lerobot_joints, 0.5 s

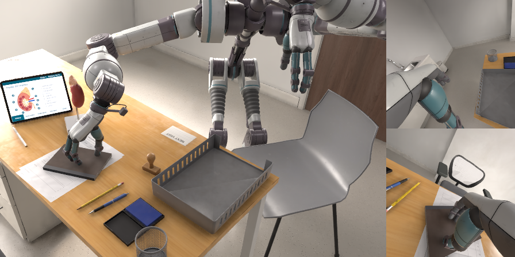R joints 46 74 -9 104 40 -83 72, 674 -664 32, 0 0 -100, 57 -82 0, 50, tips 21 23 153, 30 93 154, 6 94 154. L joints 142 28 -77 104 72 -97 72, 740 -19 389, 0 0 -100, -100 0 0, 119, tips 22 14 152, 30 -130 154, 6 -130 154. Torso joints 283. Camera 1659 -387 839, -82 8 -57, 6 100 4
{"right_j1.pos": 46.1, "right_j2.pos": 73.6, "right_j3.pos": -8.5, "right_j4.pos": 104.0, "right_j5.pos": 39.8, "right_j6.pos": -83.4, "right_j7.pos": 71.6, "right_grip.pos": 42, "right_thumb_x.pos": 20.8, "right_thumb_y.pos": 23.3, "right_thumb_z.pos": 153.2, "right_index_x.pos": 29.7, "right_index_y.pos": 93.5, "right_index_z.pos": 154.4, "right_middle_x.pos": 5.9, "right_middle_y.pos": 93.5, "right_middle_z.pos": 154.3, "left_j1.pos": 141.6, "left_j2.pos": 28.5, "left_j3.pos": -76.7, "left_j4.pos": 103.9, "left_j5.pos": 72.4, "left_j6.pos": -97.0, "left_j7.pos": 72.2, "left_grip.pos": 100, "left_thumb_x.pos": 21.5, "left_thumb_y.pos": 13.5, "left_thumb_z.pos": 151.9, "left_index_x.pos": 29.9, "left_index_y.pos": -129.6, "left_index_z.pos": 153.6, "left_middle_x.pos": 5.8, "left_middle_y.pos": -130.2, "left_middle_z.pos": 154.5, "t1.pos": 282.9}

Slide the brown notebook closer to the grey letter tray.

{"right_j1.pos": 45.0, "right_j2.pos": 72.6, "right_j3.pos": -9.3, "right_j4.pos": 107.8, "right_j5.pos": 38.0, "right_j6.pos": -85.4, "right_j7.pos": 74.6, "right_grip.pos": 43, "right_thumb_x.pos": 22.4, "right_thumb_y.pos": 20.7, "right_thumb_z.pos": 153.5, "right_index_x.pos": 29.7, "right_index_y.pos": 93.1, "right_index_z.pos": 154.4, "right_middle_x.pos": 5.9, "right_middle_y.pos": 93.2, "right_middle_z.pos": 154.5, "left_j1.pos": 141.6, "left_j2.pos": 28.3, "left_j3.pos": -76.8, "left_j4.pos": 103.6, "left_j5.pos": 72.4, "left_j6.pos": -96.9, "left_j7.pos": 72.0, "left_grip.pos": 100, "left_thumb_x.pos": 21.5, "left_thumb_y.pos": 13.5, "left_thumb_z.pos": 151.9, "left_index_x.pos": 29.9, "left_index_y.pos": -129.6, "left_index_z.pos": 153.6, "left_middle_x.pos": 5.8, "left_middle_y.pos": -130.2, "left_middle_z.pos": 154.5, "t1.pos": 282.5}
